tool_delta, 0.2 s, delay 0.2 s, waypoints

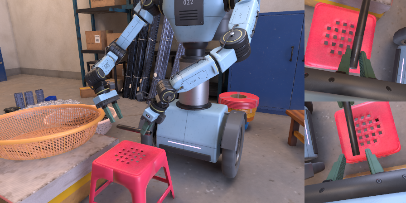R -172 362 950, 43 87 -24, -51 1 -86, 45. L -41 390 870, -42 87 26, 51 -1 86, 20. Camera 759, -1 29 96, 100 3 0

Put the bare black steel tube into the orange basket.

R502499532500500500488 L500500500500500500480
